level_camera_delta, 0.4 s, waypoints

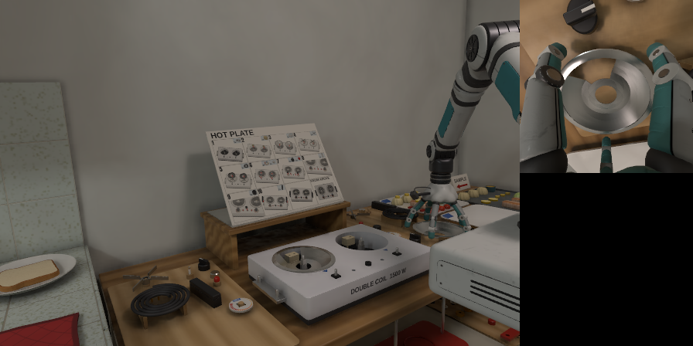R 570 407 1098, 0 100 0, 63 0 78, 158, tips 0 -94 145, 90 -29 144, 55 76 144, -55 77 144, -90 -29 144. Base. Camera 446, -1 18 98, 100 5 0

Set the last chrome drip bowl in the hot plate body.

R499502499500500500500t500504501i496501502m497497502r502496502l504502502 B500500500
